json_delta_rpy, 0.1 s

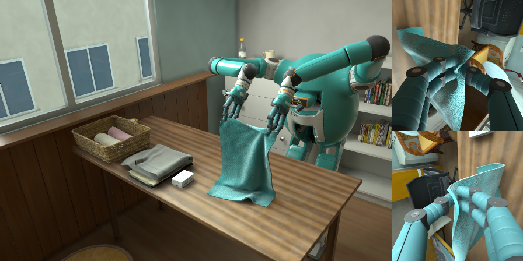R 625 -127 1058, 70 -1 -72, -72 0 -70, 0, tips 0 -10 147, 12 7 148, -12 6 147. L 630 83 1056, 68 0 -73, 73 0 68, 0, tips 0 8 145, 12 -7 147, -12 -8 147. Base. Camera 1623 623 1557, -67 -62 -40, -66 75 -6

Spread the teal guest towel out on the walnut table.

{"right": {"position": {"x": -11.5, "y": -0.1, "z": -11.6}, "rotation": {"roll": 0.0, "pitch": 1.5, "yaw": -0.1}}, "left": {"position": {"x": -11.3, "y": -0.8, "z": -10.9}, "rotation": {"roll": 0.0, "pitch": 1.7, "yaw": -0.1}}}
